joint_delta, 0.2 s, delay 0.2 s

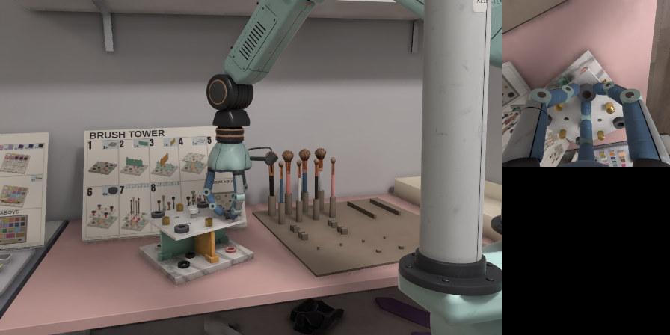R joints -38 42 93 -1 41 -96, 423 349 112, -1 4 -100, -71 70 4, 23, tips 0 -20 146, 18 10 146, -16 9 146. Torso joints 313. Base. Camera -365 461 369, 96 -20 -20, -21 -98 -2

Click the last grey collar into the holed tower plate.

R500506500500494500485t500510496i487493494m513493493 B500500500
